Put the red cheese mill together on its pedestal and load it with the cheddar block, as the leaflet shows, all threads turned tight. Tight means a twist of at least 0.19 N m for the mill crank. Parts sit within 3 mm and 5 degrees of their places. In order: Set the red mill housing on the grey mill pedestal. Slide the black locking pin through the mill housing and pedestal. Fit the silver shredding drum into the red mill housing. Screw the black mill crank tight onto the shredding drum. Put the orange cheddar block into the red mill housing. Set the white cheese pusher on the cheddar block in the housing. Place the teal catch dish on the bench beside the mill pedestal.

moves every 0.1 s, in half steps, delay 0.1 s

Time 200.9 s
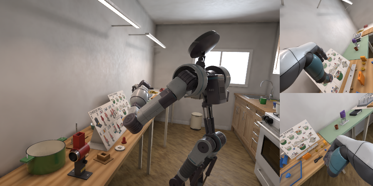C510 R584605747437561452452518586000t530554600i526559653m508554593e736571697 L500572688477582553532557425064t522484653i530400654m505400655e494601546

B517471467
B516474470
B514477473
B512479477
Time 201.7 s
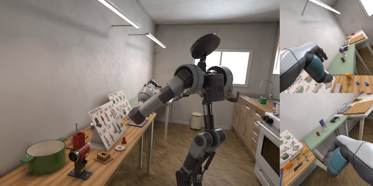C510 R619605772431561462465518592000t530554600i526559653m508554593e759571700 L527572725485582555521557421064t522484653i530400654m505400655e500601582

B502497496
hold
hold
hold
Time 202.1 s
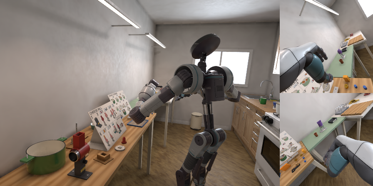C510 R623605774430561463467518592000t530554600i526559653m508554593e761571700 L530572729486582556520557421064t522484653i530400654m505400655e500601586

hold
hold
L491518527493506501500t500498500i500502500m500502500
L482538552484514500500t500499500i500501500m500501500
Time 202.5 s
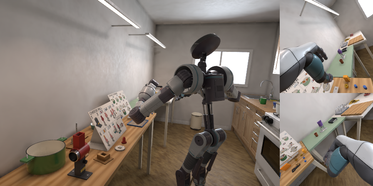C510 R623605774430561463467518592000t530554600i526559653m508554593e761571700 L529572729486582555519557420064t522484653i530400654m505400655e500600587

L475558578475522500500t500495499i500504500m500502499
L469572595470526499500t499499500i500501500m500502500
L469578604468528500500t500498500i500501500
L471580601468528500500t500492500i500505500m500503500
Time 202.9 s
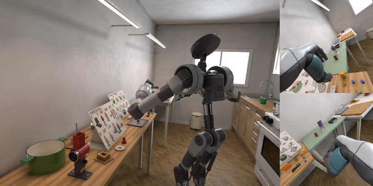C510 R623605774430561463467518592000t530554600i526559653m508554593e761571700 L524586746493591540505541409059t522482653i530402654m505402654e496592602

L473580597470528499500t500498500i500501500m500501500
L473586593470528499500t500501500
L476596583470528499500
L481602570470528499500
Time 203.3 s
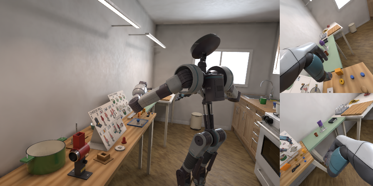C510 R623605774430561463467518592000t530554600i526559653m508554593e761571700 L519602763499598521488521403054t522478653i530404654m506404654e498585618

L490596547474524501500
L496576528481518501500t500501500
L499544511488510500500
L499518502
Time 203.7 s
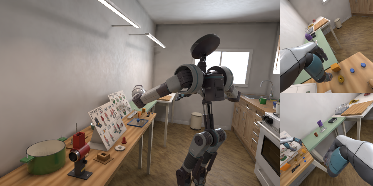C510 R623605774430561463467518592000t530554600i526559653m508554593e761571700 L516623774501600501470501405056t522480653i530403654m506404654e506581637

L500504500
hold
hold
L500500500
